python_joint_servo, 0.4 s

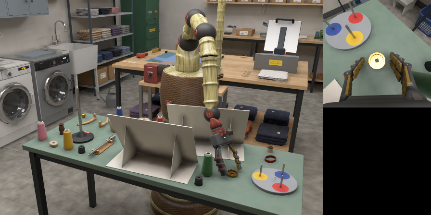R joints -53 46 48 63 122 17 36, 416 631 30, 11 56 -82, 98 -20 0, 84. Torso joints 372. Base. Camera 1533 1287 805, -66 -67 -35, -71 70 1
arm.servo_j([-0.929, 0.805, 0.829, 1.094, 2.127, 0.296, 0.628])
arm.gripper.move(0.084)
torso.move(0.372)
base.move(0.000, 0.000, 0.000)

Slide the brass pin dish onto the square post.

arm.servo_j([-0.929, 0.806, 0.828, 1.095, 2.125, 0.295, 0.629])
arm.gripper.move(0.046)
